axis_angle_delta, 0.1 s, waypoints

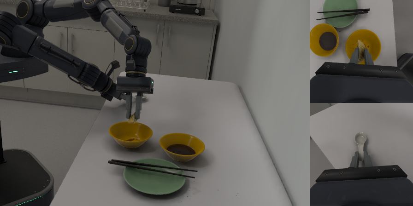R 495 391 776, -3 82 -58, 100 5 1, 15. L 752 222 843, 37 -30 -88, -80 -58 -14, 18. Camera 1522 -414 1308, -67 63 -38, 65 75 9

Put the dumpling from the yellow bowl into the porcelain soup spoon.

right position: 0.1 0.0 0.1; rotation: 0.31 0.05 -0.95 0.3; gripper: 1.2
left position: -1.1 1.0 0.3; rotation: -0.40 0.78 0.48 0.5; gripper: 1.3
